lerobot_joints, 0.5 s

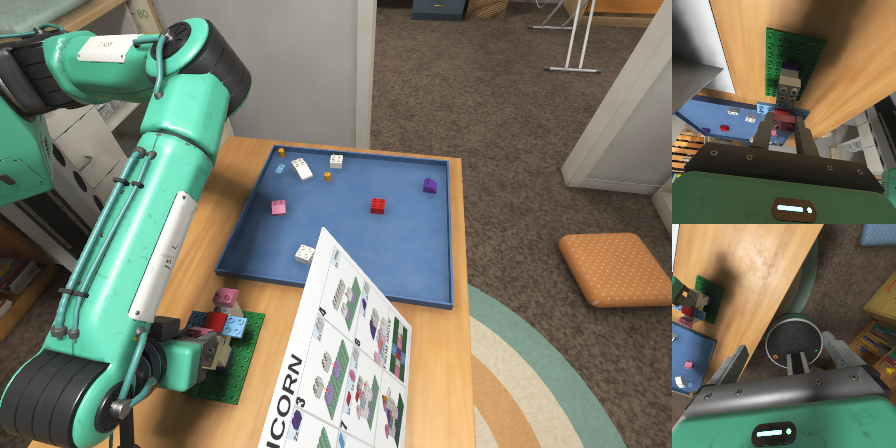R joints 114 16 -88 95 -66 96 -99, 498 10 1102, 0 0 -100, 0 -100 0, 110. L joints 105 32 -119 80 110 -107 4, 588 287 912, -45 34 -82, -62 -79 1, 31. Torso joints 543. Base. Camera 865 385 1398, -57 29 -77, 49 87 -3
{"right_j1.pos": 113.8, "right_j2.pos": 15.8, "right_j3.pos": -88.3, "right_j4.pos": 95.1, "right_j5.pos": -66.3, "right_j6.pos": 96.3, "right_j7.pos": -99.1, "right_grip.pos": 100, "left_j1.pos": 104.9, "left_j2.pos": 31.9, "left_j3.pos": -118.8, "left_j4.pos": 79.6, "left_j5.pos": 110.0, "left_j6.pos": -106.9, "left_j7.pos": 3.6, "left_grip.pos": 28, "t1.pos": 543.4, "forward.pos": 0.0, "left.pos": 0.0, "turn_left.pos": 0.0}

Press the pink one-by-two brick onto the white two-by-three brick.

{"right_j1.pos": 113.7, "right_j2.pos": 15.8, "right_j3.pos": -88.3, "right_j4.pos": 95.1, "right_j5.pos": -66.3, "right_j6.pos": 96.3, "right_j7.pos": -99.1, "right_grip.pos": 100, "left_j1.pos": 106.8, "left_j2.pos": 41.0, "left_j3.pos": -114.9, "left_j4.pos": 90.1, "left_j5.pos": 106.1, "left_j6.pos": -95.4, "left_j7.pos": 6.2, "left_grip.pos": 19, "t1.pos": 543.4, "forward.pos": 0.0, "left.pos": 0.0, "turn_left.pos": 0.0}
